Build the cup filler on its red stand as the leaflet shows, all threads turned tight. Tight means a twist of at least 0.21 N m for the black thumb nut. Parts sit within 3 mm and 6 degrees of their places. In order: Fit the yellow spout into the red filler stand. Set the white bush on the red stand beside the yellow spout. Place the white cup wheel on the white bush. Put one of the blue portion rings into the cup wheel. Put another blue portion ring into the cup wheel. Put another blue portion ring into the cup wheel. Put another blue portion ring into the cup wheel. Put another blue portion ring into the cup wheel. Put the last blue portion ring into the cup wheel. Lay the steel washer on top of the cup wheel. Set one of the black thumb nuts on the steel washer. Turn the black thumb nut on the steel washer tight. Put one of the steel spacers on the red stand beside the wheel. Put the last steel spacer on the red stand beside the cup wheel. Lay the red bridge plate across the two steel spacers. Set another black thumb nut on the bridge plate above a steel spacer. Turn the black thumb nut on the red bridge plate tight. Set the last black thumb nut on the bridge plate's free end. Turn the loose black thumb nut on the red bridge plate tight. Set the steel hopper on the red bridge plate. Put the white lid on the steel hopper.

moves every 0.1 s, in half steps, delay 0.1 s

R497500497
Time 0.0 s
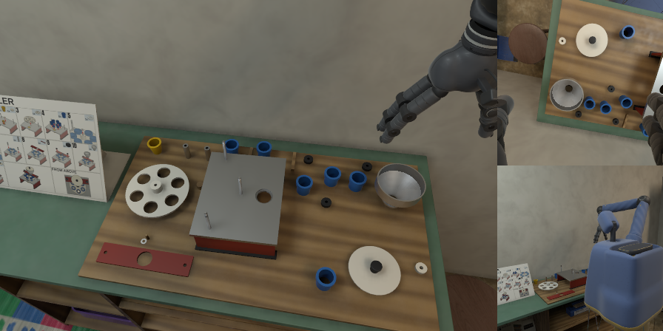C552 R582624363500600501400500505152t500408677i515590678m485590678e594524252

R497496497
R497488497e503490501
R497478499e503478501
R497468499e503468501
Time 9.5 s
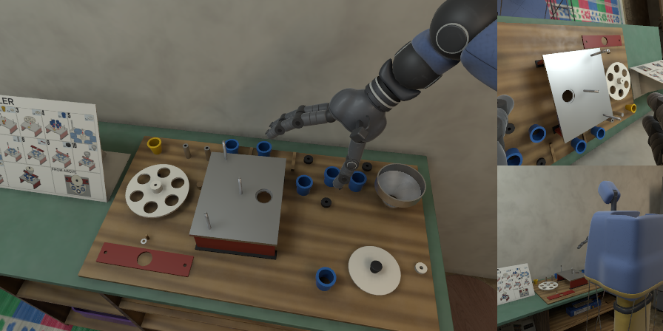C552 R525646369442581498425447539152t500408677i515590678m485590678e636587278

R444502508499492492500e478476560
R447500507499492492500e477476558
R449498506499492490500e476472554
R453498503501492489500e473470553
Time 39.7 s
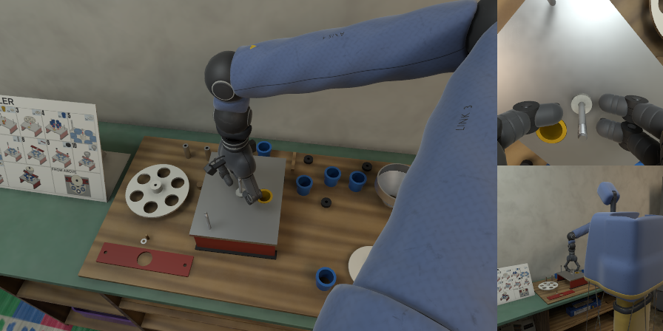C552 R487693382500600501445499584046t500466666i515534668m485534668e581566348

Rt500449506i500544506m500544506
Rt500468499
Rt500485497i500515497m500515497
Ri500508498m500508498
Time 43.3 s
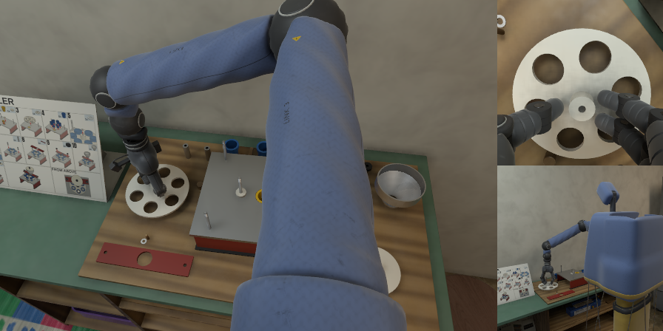C552 R424711398500600501447499585038t500469676i515530678m485529678e520580372

hold
hold
Rt500508500i500492500m500493500
Rt500502500i500499500m500499500
Rt500509497i500493498m500493498
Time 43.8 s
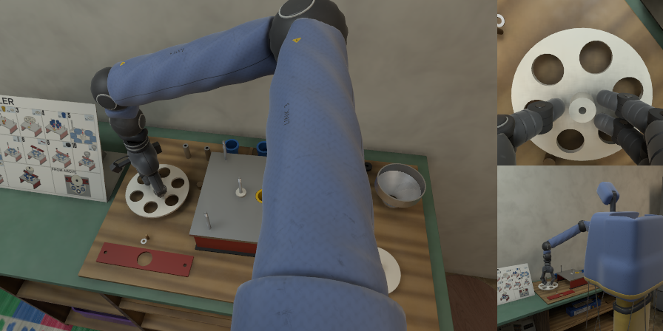C552 R424711398499600501447499585032t500472676i515527678m485527678e520581372

Rt500504500i500496500m500496500
Rt500503501m500497501
Rt500496501m500503501
Rt500502500i500499500m500499500
Rt500511496i500492497m500492497
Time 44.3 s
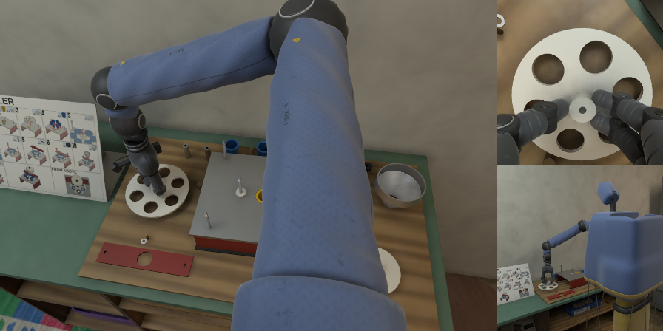C552 R424711398499600501447499585027t500475676i515523678m485524678e520581372

Rt500520492i500486495m500485495
Rt500514495i500489497m500489497
Rt500513495i500489497m500489497
hold
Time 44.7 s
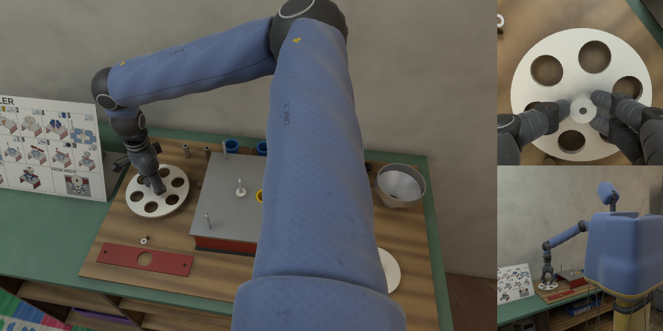C552 R424711398499600501447499585021t500478675i515521677m485522677e520581372

R497498499t500514495i500488496m500488496
R497496499
R497490499
R497484499
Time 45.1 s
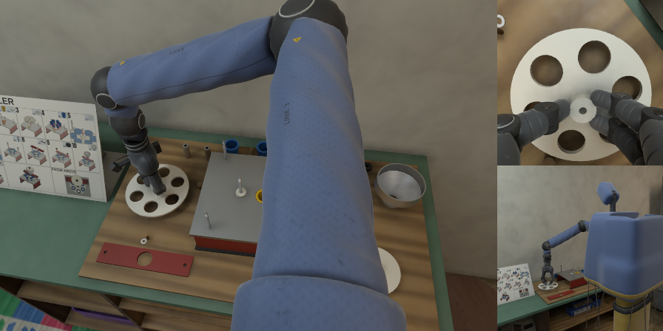C552 R424710398499600501447499585021t500478675i515521677m485522677e520581372

R499480498
R499476498
R499470498499498498500t500516494i500487496m500487496
R501460497499494498500t500518493i500486495m500485495
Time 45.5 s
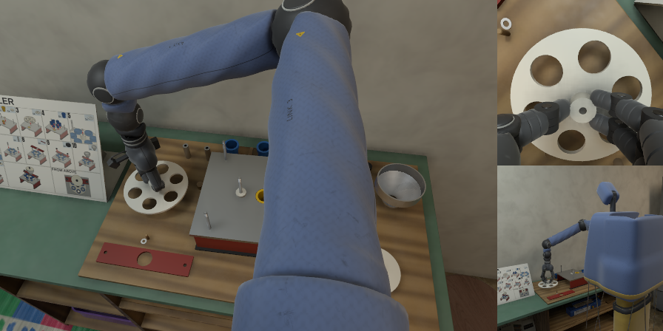C552 R424705398500600501447499585021t500478675i515521677m485522677e521578372

R511446494500490500500t500520492i500484494m500483494e513456496
R527432491500486500500m500484494e531442492
R546426485500484500500t500519492
R561428480500482500500t500518493
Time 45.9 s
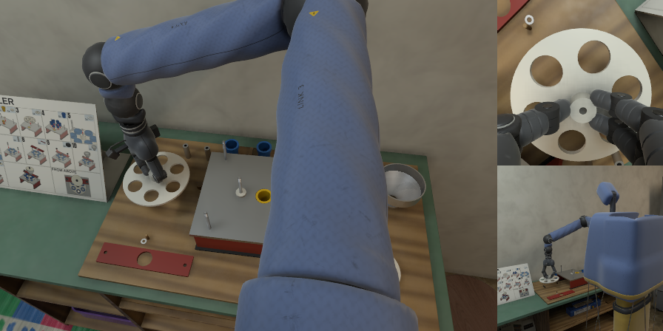C552 R428693397500600501440499580020t500479675i515521677m485522677e525569371

R573438478497482499500
R579448478497482499500e580456474
R587456476497482499500i500486495m500485495e582456469
R591460475499482498500e586464466
